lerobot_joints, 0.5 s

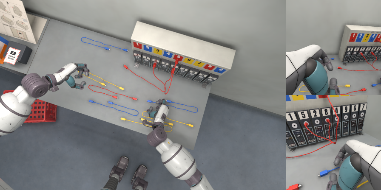R joints 40 30 -71 106 -3 -63 116, 608 61 28, 25 53 -81, 91 -42 0, 15, tips 24 33 133, 26 83 135, 9 54 93. L joints -11 70 14 114 82 -48 39, 553 433 267, 7 -60 -80, -98 -20 6, 13, tips 24 -34 134, 26 -82 135, 9 -54 93. Torso joints 567. Base. Camera 463 57 1286, 14 7 -99, 43 -90 -1
{"right_j1.pos": 40.3, "right_j2.pos": 30.2, "right_j3.pos": -70.7, "right_j4.pos": 106.3, "right_j5.pos": -3.3, "right_j6.pos": -63.5, "right_j7.pos": 116.0, "right_grip.pos": 12, "right_thumb_x.pos": 24.2, "right_thumb_y.pos": 33.4, "right_thumb_z.pos": 133.0, "right_index_x.pos": 25.9, "right_index_y.pos": 82.7, "right_index_z.pos": 135.2, "right_middle_x.pos": 8.7, "right_middle_y.pos": 54.4, "right_middle_z.pos": 92.6, "left_j1.pos": -10.6, "left_j2.pos": 70.1, "left_j3.pos": 14.5, "left_j4.pos": 114.4, "left_j5.pos": 81.9, "left_j6.pos": -47.6, "left_j7.pos": 39.3, "left_grip.pos": 11, "left_thumb_x.pos": 24.1, "left_thumb_y.pos": -34.4, "left_thumb_z.pos": 133.6, "left_index_x.pos": 25.7, "left_index_y.pos": -81.5, "left_index_z.pos": 135.4, "left_middle_x.pos": 8.9, "left_middle_y.pos": -54.0, "left_middle_z.pos": 92.5, "t1.pos": 566.9, "forward.pos": 0.0, "left.pos": 0.0, "turn_left.pos": 0.0}

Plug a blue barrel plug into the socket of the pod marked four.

{"right_j1.pos": 40.0, "right_j2.pos": 26.9, "right_j3.pos": -70.3, "right_j4.pos": 103.4, "right_j5.pos": -4.7, "right_j6.pos": -64.5, "right_j7.pos": 116.6, "right_grip.pos": 12, "right_thumb_x.pos": 24.3, "right_thumb_y.pos": 33.8, "right_thumb_z.pos": 133.0, "right_index_x.pos": 25.9, "right_index_y.pos": 82.8, "right_index_z.pos": 135.1, "right_middle_x.pos": 8.7, "right_middle_y.pos": 54.3, "right_middle_z.pos": 91.9, "left_j1.pos": -10.7, "left_j2.pos": 70.1, "left_j3.pos": 14.5, "left_j4.pos": 114.3, "left_j5.pos": 82.0, "left_j6.pos": -47.7, "left_j7.pos": 39.3, "left_grip.pos": 11, "left_thumb_x.pos": 23.8, "left_thumb_y.pos": -34.0, "left_thumb_z.pos": 133.2, "left_index_x.pos": 25.6, "left_index_y.pos": -81.4, "left_index_z.pos": 135.4, "left_middle_x.pos": 8.9, "left_middle_y.pos": -54.1, "left_middle_z.pos": 92.4, "t1.pos": 566.9, "forward.pos": 0.0, "left.pos": 0.0, "turn_left.pos": 0.0}
